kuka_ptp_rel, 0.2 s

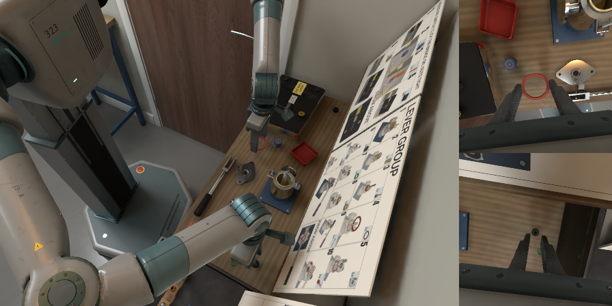R joints 71 41 -89 91 -111 76 -116, 662 -266 71, 12 -3 -99, -20 -98 0, 24. L joints 90 24 -123 98 85 -58 64, 581 125 59, 0 0 -100, -20 -98 0, 63. Torso joints 841. Base. Camera 661 -497 903, -16 54 -83, 96 29 0

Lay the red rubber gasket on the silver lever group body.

L: PTP_REL {A1 1.32, A2 -3.30, A3 2.63, A4 -3.16, A5 3.54, A6 -2.80, A7 -1.12}
L: GRIP(59.1)
